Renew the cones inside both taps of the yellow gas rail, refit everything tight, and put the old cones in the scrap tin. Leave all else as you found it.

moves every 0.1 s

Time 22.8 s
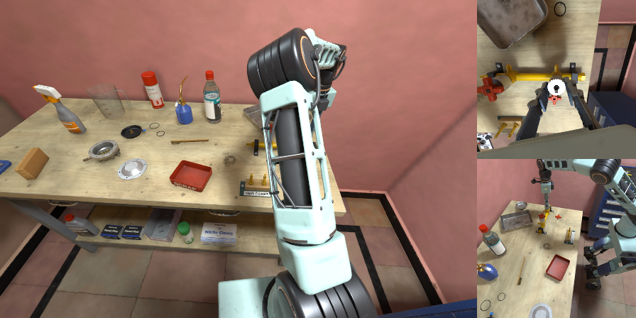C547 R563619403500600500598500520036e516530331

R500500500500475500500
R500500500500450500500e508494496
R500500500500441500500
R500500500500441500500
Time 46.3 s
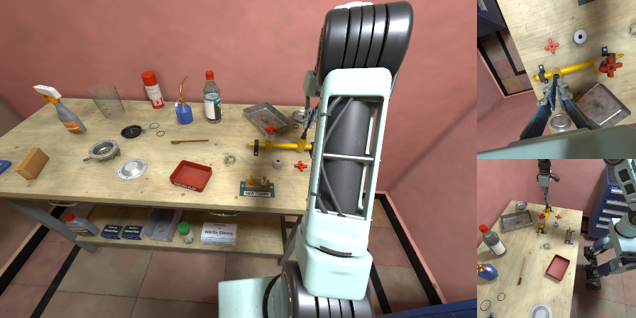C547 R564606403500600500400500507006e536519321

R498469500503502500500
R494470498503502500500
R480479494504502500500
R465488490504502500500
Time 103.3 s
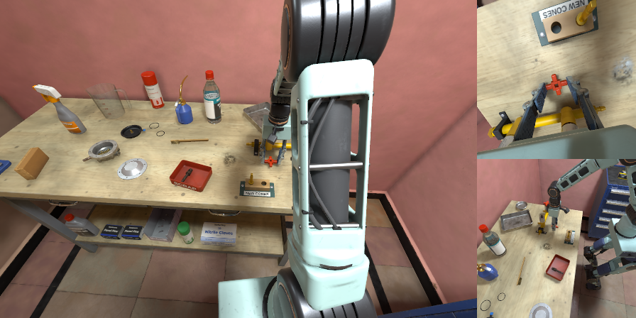C547 R530637382500600500400500506051e522513313

R500514499500500500512
R499507500
hold
R500500500
hold
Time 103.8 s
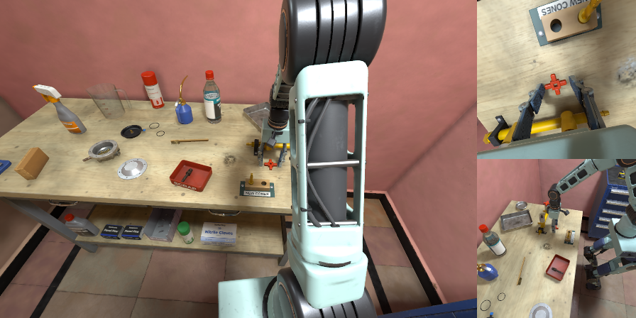C547 R529639382500600500400500506063e521514315

hold
hold
R500491500
R500480500500502500500
R500468500500515500500
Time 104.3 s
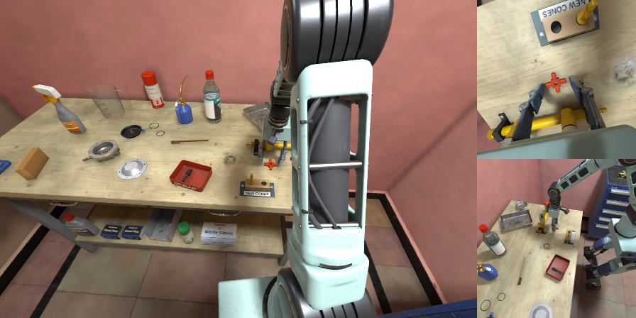C547 R529635382500600500400500508063e522513312

R500461501500530500489
R500458504500540500500
R500458507500545500500
R500462516500547500500
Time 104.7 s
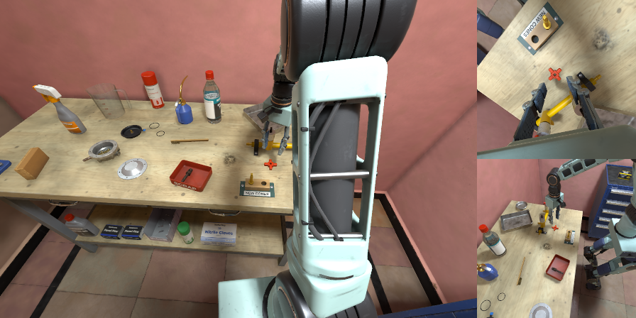C547 R530619384500600501415500552052e519509305

R500468526499547500500
R500477534499548500500
R501486538500548500500
R501495534500548500500
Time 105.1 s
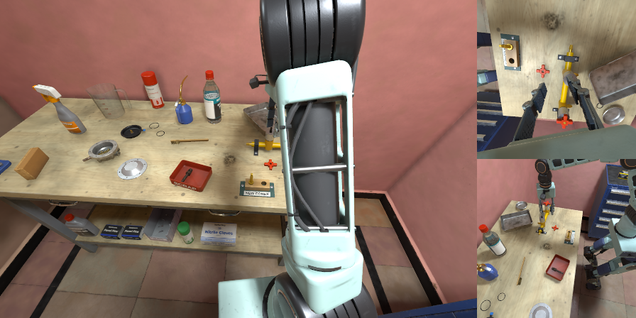C547 R530606397500600500479500598052e515514313

R501504526500548500500
R500514515500547500500
R500520506501547500500
R500523502501547499500
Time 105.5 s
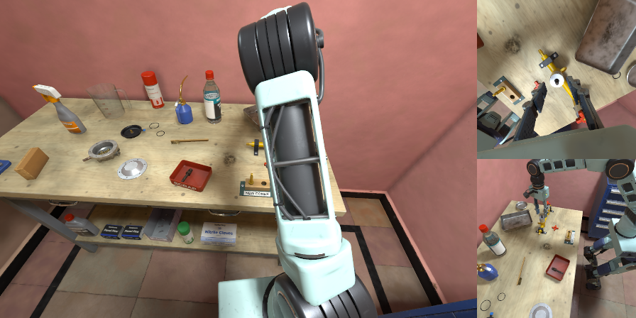C547 R530611405500600500549500587052e511522321

R500522501500546500500
R500519500500538500500
R501513500501528499460
R500507499500515500460
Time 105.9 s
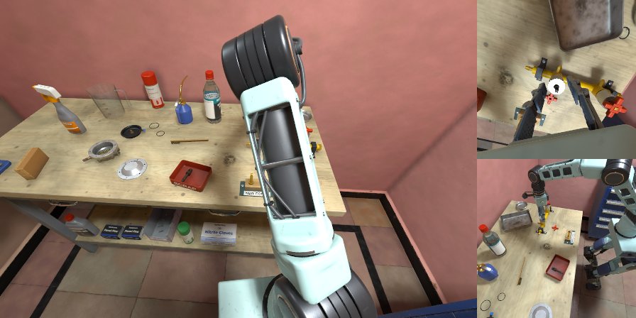C547 R530619405500600500589500546049e506525324

R500502500500505500460
R500500500500500500462
R500500500
hold
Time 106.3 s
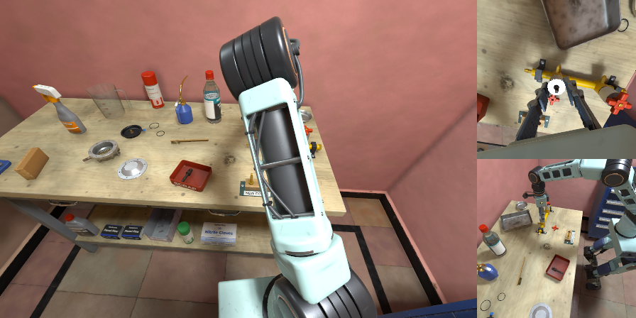C547 R530619405500600500591500542037e506525324

hold
hold
R500500500500475500500
R500500500500450500500
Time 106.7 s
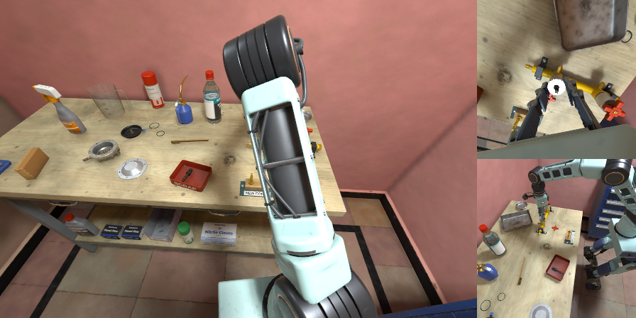C547 R530619405500600500577500563036e507525324

R500500500500441500500
R500500500500440500500e512495498
R500500500500440500500
R500500500500440501500
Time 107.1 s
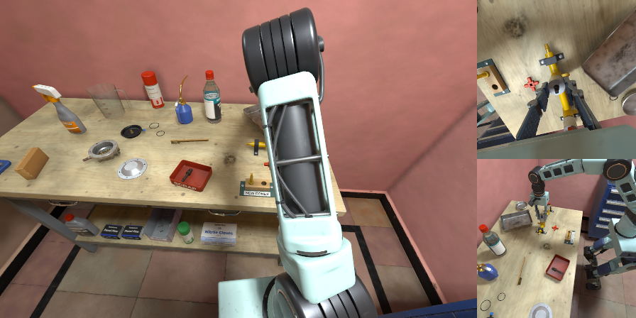C547 R530619405500600500498500600036e512522323

R500500500500441501500
R500500500500441500500
R500500500500442500500
R500501500500441501500
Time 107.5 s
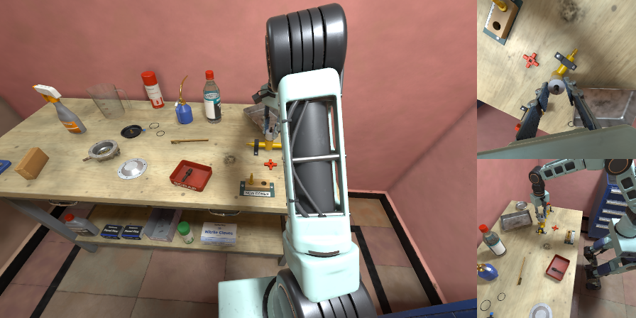C547 R530619405500600500421500561036e519521322

R500500500500442501500
R500500500500441500500
R500501500500440500500
R500501500500441501500
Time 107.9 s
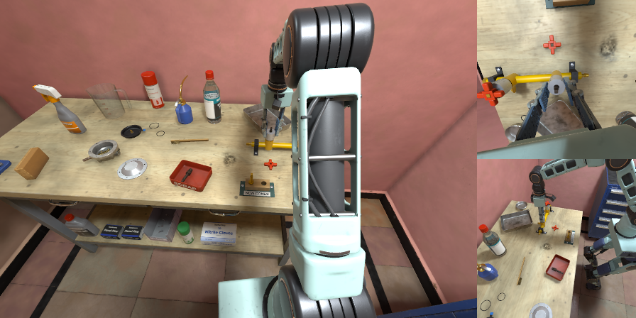C547 R530619405500600500401500487036e525520322

R500501500500442500500
R500501500500442500500
R500501500500441500500
R500501500500440500500
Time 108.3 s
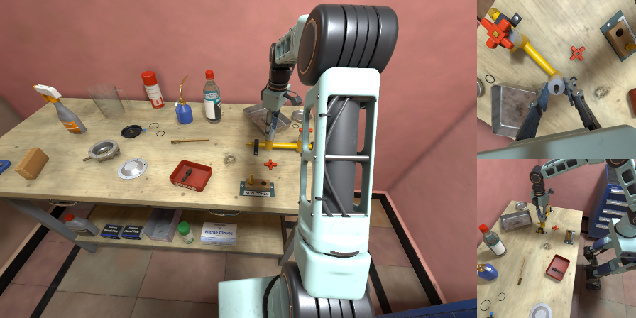C547 R530619405500600501458501409036e531519322

R500501500500440500500
R500501500500442500500
R500501500500441500500e510502501
R500501500500441500500
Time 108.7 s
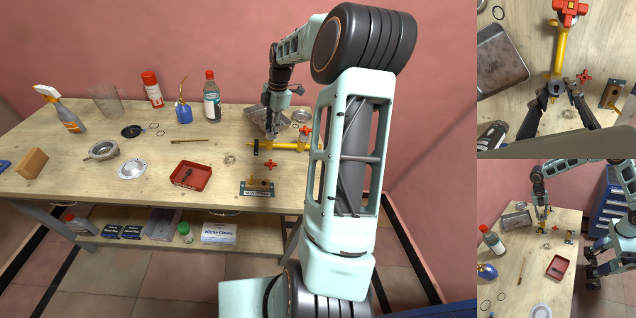C547 R530619405500600501545500411036e536520322

R500501500500441500500
R500501500500445500500
R500501500500464500500
R500501500500485500500
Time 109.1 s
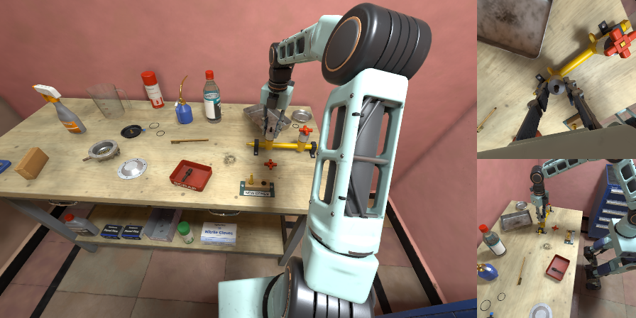C547 R530619405500600501589500455036e541521322

hold
hold
R500501500500500500510
R500501500500500500508
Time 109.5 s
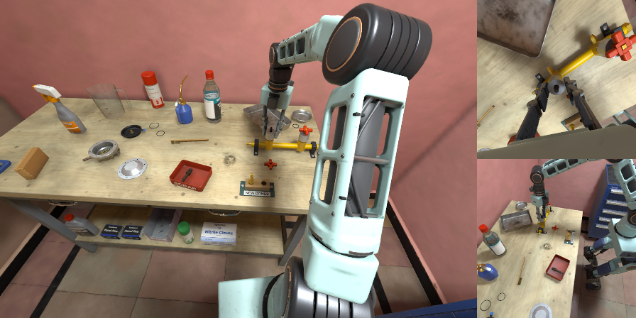C547 R530619405500600500591500458042e542521322

hold
hold
R499499500500505500500
R499499500500525500500
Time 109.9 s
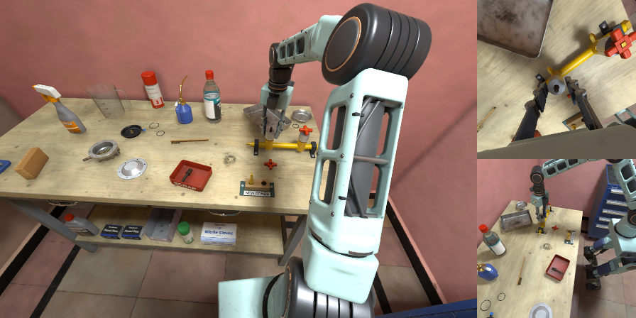C547 R530619405500600500587500451045e541521322

R500500500500547500500
R501500500500557500500
R500500501500559500500
R500500500499559500500
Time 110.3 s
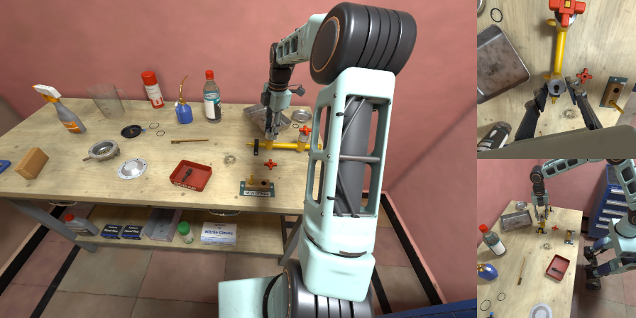C547 R530619405500600500521501402044e536520322

R500500500499559500500
R500500500500559500500
R500500500500559499500
R500500500500559499500
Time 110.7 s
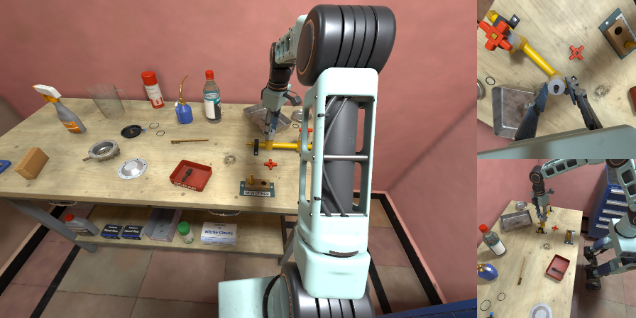C547 R530619405500600500436500423044e530519322

R500500500500559500500
R500500500500559500500
R500500500500559500500
R500500500500558500500
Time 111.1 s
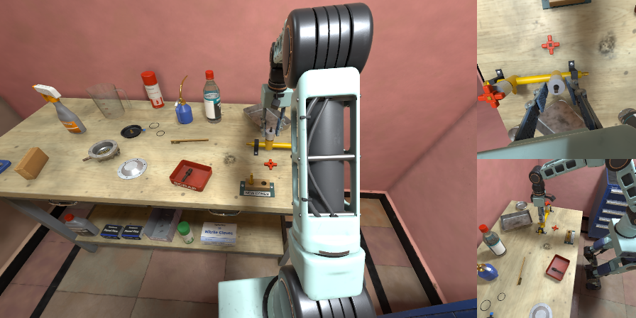C547 R530619405500600500400500502045e525520322

R500500500500558500500
R500500500500559500500
R500500500500559500500e483503501
R500500500500559500500
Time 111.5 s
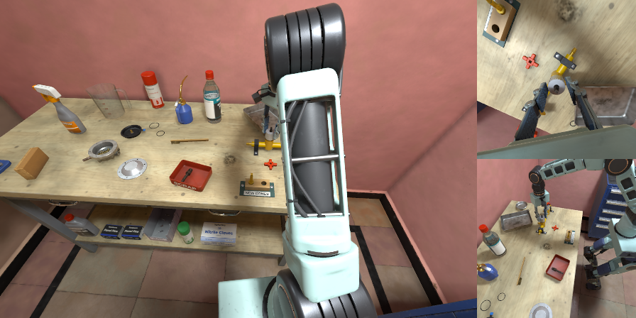C547 R530619405500600500439500579045e518521322

R500500500500559500500
R500501500500558500500
R500500500500559500500
R500500500500559500500
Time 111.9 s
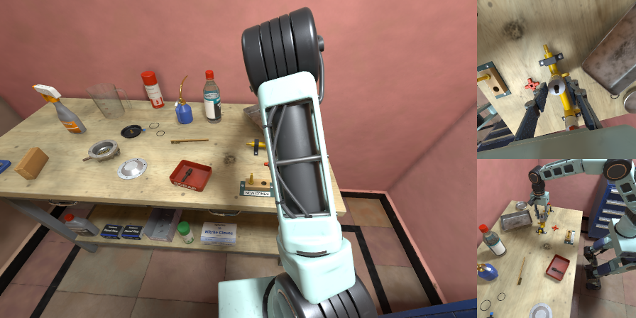C547 R530619405500600500524500597044e512522323

R500500500500558500500
R500500500500559500500
R500500500500555500460
R500501500500535500460
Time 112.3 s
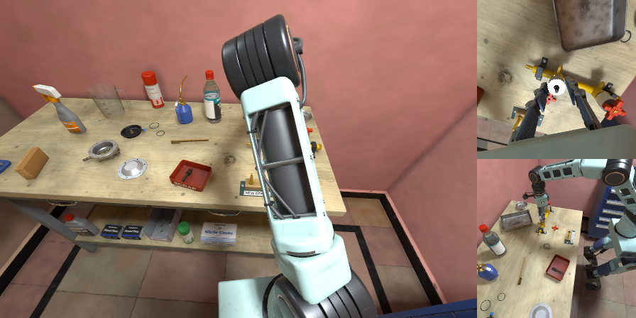C547 R530619405500600500587500548038e506525324

R500500500500515500460
R500500500500504500490
R500500500500500500490
R500500500500499500490
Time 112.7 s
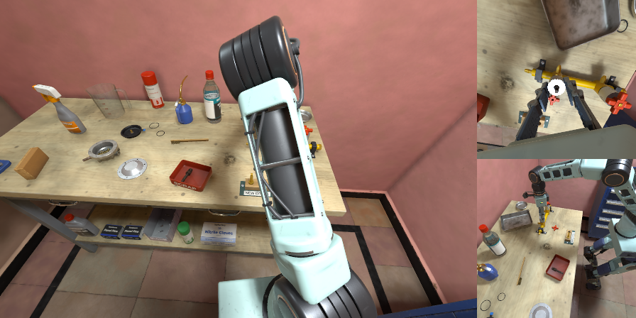C547 R530619405500600501591500542036e505525324

hold
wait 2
R500500500500475500500
R500500500500450500500
R500500500500442500500
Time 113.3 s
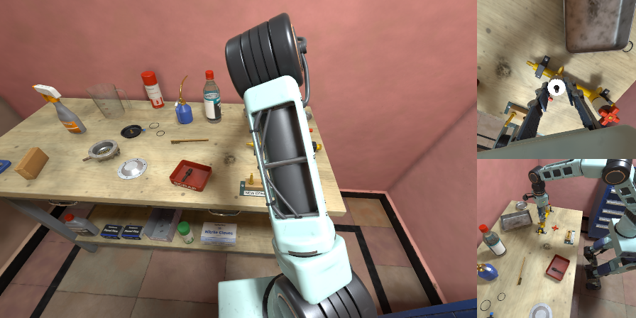C547 R530619405500600500569500572036e508524323

R500500500500442500500
R500500500500442500500
R500500500500441500500
R500500500500440500500
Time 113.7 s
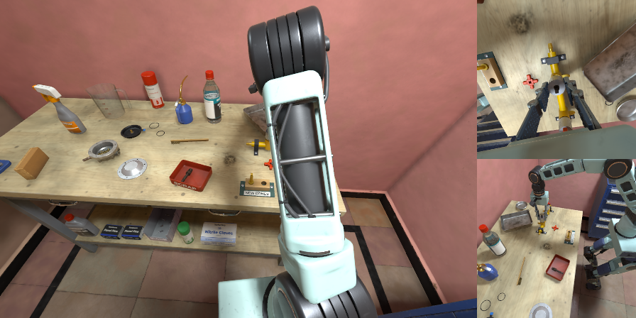C547 R530619405500600500487500599036e515522323

R500500500500441500500
R500500500500441500500
R500500500500441500500e511498500
R500500501500441500500
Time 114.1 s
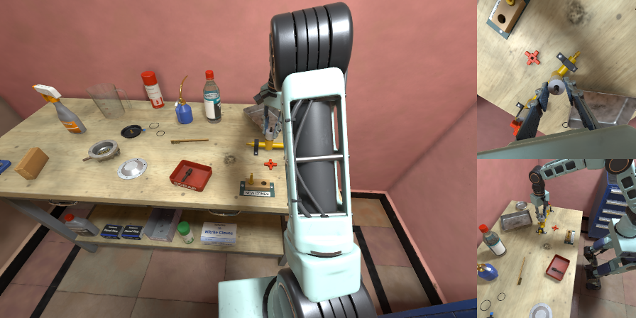C547 R530619405500600500414500552036e520520322

R500500501500441500500
R500500501500441500500
R500500501500441500500
R500500501500442500500
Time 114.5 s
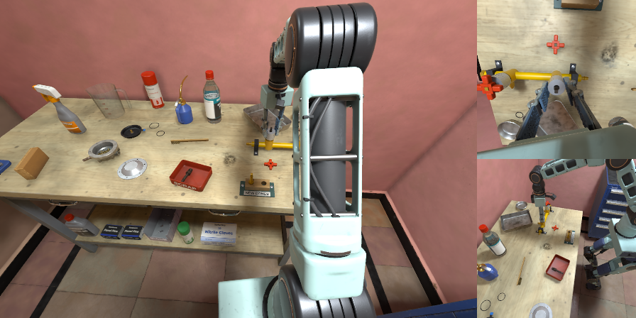C547 R530619405500600500406500465036e526519322

R500500501500441500500
R500500501500441500500
R499500500500442500500
R499500500500441500500
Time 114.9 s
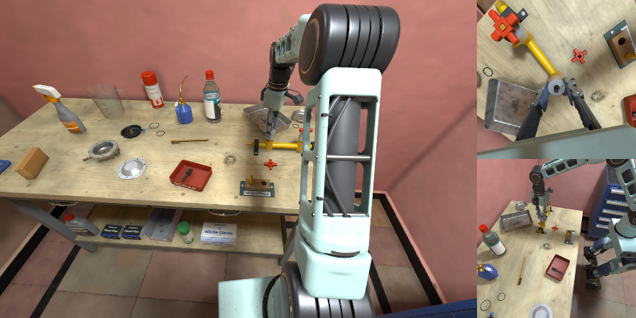C547 R530619405500600500468500405036e532519322

R499500500500440500500
R499500500500440501500
R499500500500441501500
R499500500500441500500
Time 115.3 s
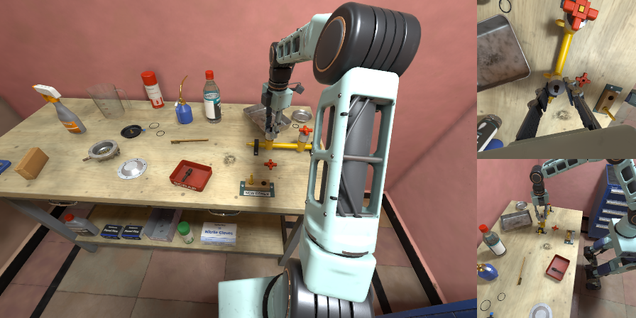C547 R530618405500600500555500416036e538520322

R499500500500446500510
R499500500500464500509
R500500500500484500500
hold
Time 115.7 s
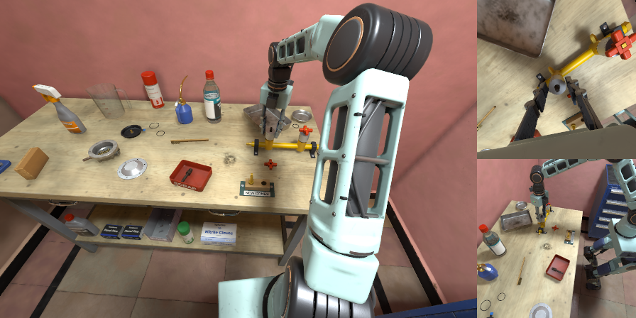C547 R529618405500600501591500458045e542521322

hold
hold
hold
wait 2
R500500500500525500500
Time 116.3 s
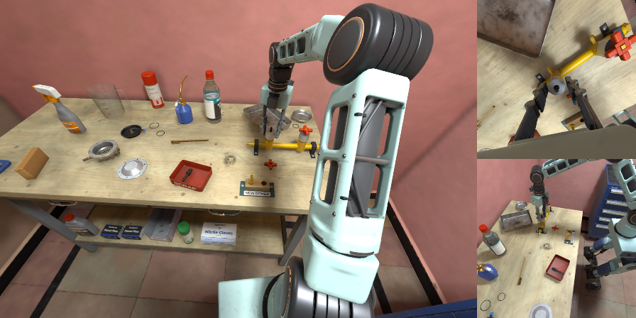C547 R530618405500600501591500458045e542521322

R500500500500550500500
R499500500500558500500e483497500
R499500500500559500500
R499499500500558500500
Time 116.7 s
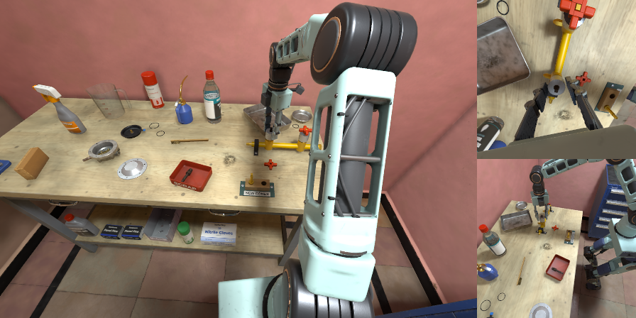C547 R530619405500600500532500405045e536520322

R500500500500559500500
R501500500500559500500
R500500500500559500500
R500500500500560500500
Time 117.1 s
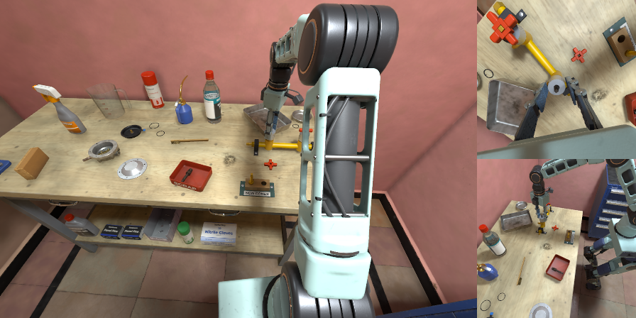C547 R530619405500600501445500417045e530519322

R500500500499558500500
R500500500499558500500
R500500500500558500500
R500500500500559500500
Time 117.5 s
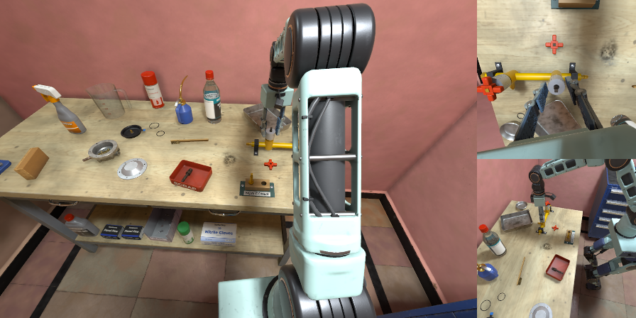C547 R530618405500600500400500490045e525520322

R500500500500559500500
R500501500500560500500
R500500500500559500500
R500500500500558500500
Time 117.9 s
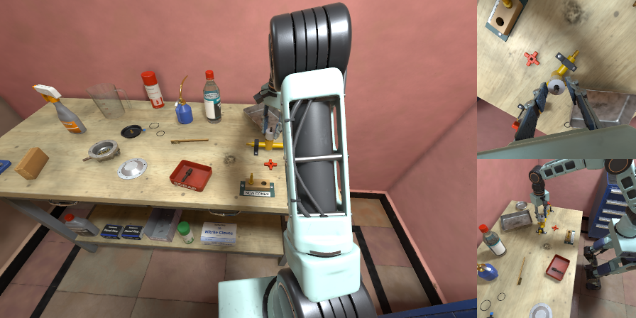C547 R530619405500600500431500572045e519520322

R500500500500558500500
R500500500500559500500
R500500500499560500500e482506502
R500500500499559500500
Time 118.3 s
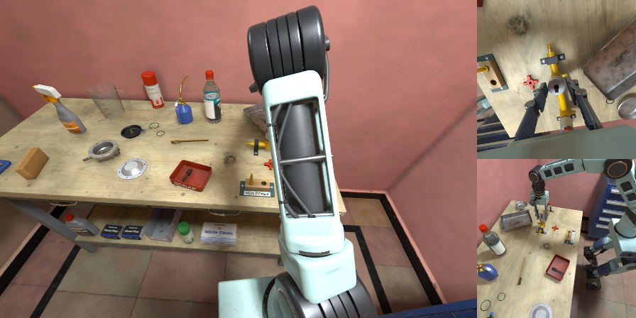C547 R530619405499600500513500599045e513522323

R499500500500559499500
R500500500500558499500
R500500500500555500460
R501500500500536500460
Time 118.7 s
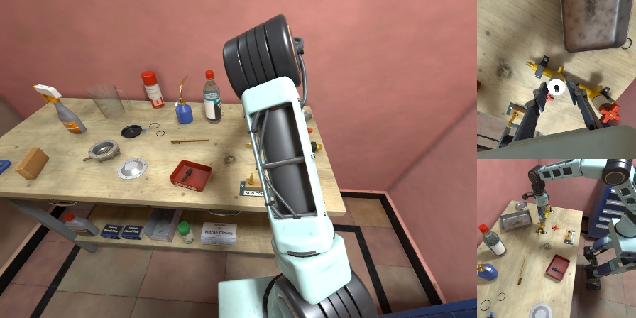C547 R530619405500600500584500554045e506525324

R501500500500514500460
R500500500500504500463
hold
hold
